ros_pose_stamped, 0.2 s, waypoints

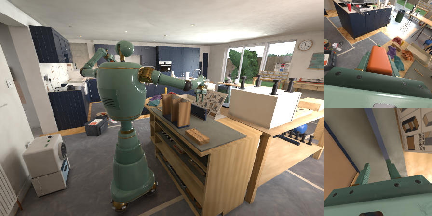R 460 -572 1059, -1 0 -100, 67 -74 0, 46. L 442 494 1440, 88 2 -48, 1 -100 -2, 42. Base. Camera -884 -812 1431, 85 42 -32, 44 -90 -1
right_pose: {position: {x: 0.4599, y: -0.5721, z: 1.0593}, orientation: {x: 0.933, y: 0.360, z: -0.005, w: 0.000}}
right_gripper: {position: 0.0461}
left_pose: {position: {x: 0.4417, y: 0.4942, z: 1.4398}, orientation: {x: -0.860, y: 0.002, z: -0.510, w: 0.010}}
left_gripper: {position: 0.0418}
base: {forward: 0.0000, left: 0.0000, turn_left: 0.000}

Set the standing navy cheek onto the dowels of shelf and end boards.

right_pose: {position: {x: 0.4600, y: -0.5725, z: 1.0590}, orientation: {x: 0.933, y: 0.359, z: -0.005, w: 0.000}}
left_pose: {position: {x: 0.4420, y: 0.4937, z: 1.4402}, orientation: {x: -0.860, y: 0.002, z: -0.510, w: 0.010}}
left_gripper: {position: 0.0318}
base: {forward: -0.0089, left: -0.0079, turn_left: 0.077}
